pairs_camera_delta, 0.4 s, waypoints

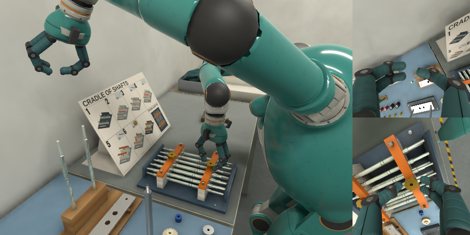R 114 145 767, -2 90 44, 71 32 -63, 36, tips 0 -27 145, 12 26 146, -12 26 147. L -283 -104 540, -51 72 46, 71 5 70, 19, tips 0 18 129, 12 -17 131, -12 -17 130. Base. Camera 554, 1 -90 -43

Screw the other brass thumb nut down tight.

R: position x=-1 y=-1 z=+0 rotation rx=+0.9 ry=-50.1 rz=-24.4 grip=+1 thumb thumb_x=+0 thumb_y=+0 thumb_z=+0 index index_x=+0 index_y=+0 index_z=+0 middle middle_x=+0 middle_y=+0 middle_z=+0 | L: position x=+0 y=+0 z=+0 grip=+1 thumb thumb_x=+0 thumb_y=+0 thumb_z=+0 index index_x=+0 index_y=+0 index_z=+0 middle middle_x=+0 middle_y=+0 middle_z=+0 | base forward=+0 left=+0 turn_left=+0.0
